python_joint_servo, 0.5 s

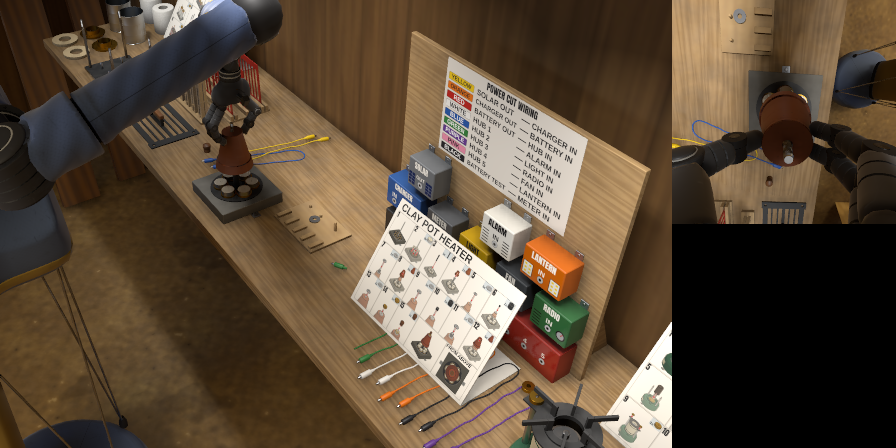R joints 109 2 -118 92 -63 19 0, 738 150 221, -2 0 -100, -100 1 2, 53, tips 0 -35 166, 15 41 173, -15 40 172. Torso joints 874. Base. Camera -129 -1568 1439, 45 63 -63, 82 -57 1
arm.servo_j([1.897, 0.041, -2.053, 1.608, -1.096, 0.324, 0.005])
arm.gripper.move(0.053)
arm.move_thumb(0.000, -0.035, 0.166)
arm.move_index(0.015, 0.041, 0.173)
arm.move_middle(-0.015, 0.040, 0.172)
torso.move(0.874)
base.move(0.000, 0.000, 0.000)

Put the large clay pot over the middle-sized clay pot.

arm.servo_j([1.892, 0.041, -2.055, 1.608, -1.092, 0.316, 0.005])
arm.gripper.move(0.039)
arm.move_thumb(0.000, -0.019, 0.159)
arm.move_index(0.015, 0.026, 0.169)
arm.move_middle(-0.015, 0.025, 0.168)
